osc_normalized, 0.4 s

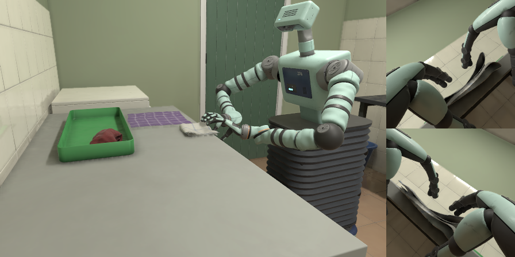R 561 -48 -3, 80 37 -48, 43 20 88, 76, tips 12 -5 104, 18 84 105, 3 83 105. L 562 24 -4, 80 -37 -48, -43 20 -88, 75, tips 12 5 104, 18 -84 105, 3 -83 105. Base. Camera 1020 1092 346, -31 -91 -28, -95 32 0

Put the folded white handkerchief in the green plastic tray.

[0.110, -0.001, 0.002, -0.002, -0.015, 0.002, -0.89, 0.000, 0.000, 0.000, 0.000, 0.000, 0.000, 0.000, 0.000, 0.000, 0.108, 0.003, 0.009, -0.001, -0.005, -0.001, -0.86, 0.000, 0.000, 0.000, 0.000, 0.000, 0.000, 0.000, 0.000, 0.000, 0.000, 0.000, 0.000]
